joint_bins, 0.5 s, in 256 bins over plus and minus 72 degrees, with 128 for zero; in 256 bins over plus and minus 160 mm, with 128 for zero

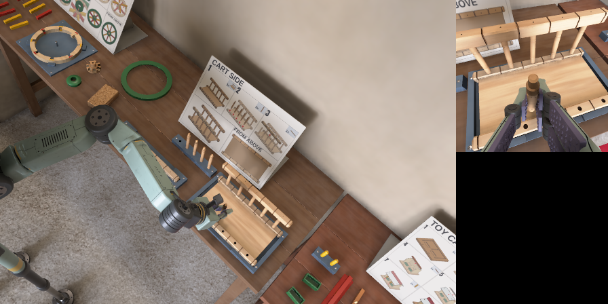R joints 23 105 89 88 121 88 -86, 593 -591 105, 66 -31 -69, -43 -90 0, 10. Torso joints 542. Base. Camera 128 -698 1213, 50 17 -85, 56 -81 17

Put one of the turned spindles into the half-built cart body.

163 125 134 81 131 122 140 0 128 128 128 128
